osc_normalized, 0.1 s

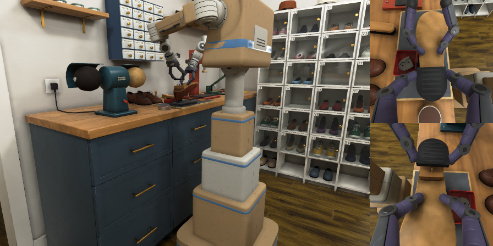R 433 -157 1058, 1 62 -78, 100 -1 0, 28, tips 0 -22 146, 0 22 147. L 433 -88 1091, 0 -57 -82, -100 0 0, 47, tips 0 32 145, 0 -32 146. Base. Camera -494 1156 1135, 56 -80 -22, -82 -58 0

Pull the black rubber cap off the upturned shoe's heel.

[0.000, 0.000, 0.000, 0.000, 0.000, 0.000, 0.47, 0.000, 0.000, 0.000, 0.000, 0.000, 0.000, 0.000, 0.000, 0.000, 0.000, 0.000, 0.000, 0.49, 0.000, 0.000, 0.000, 0.000, 0.000, 0.000, 0.000, 0.000, 0.000]
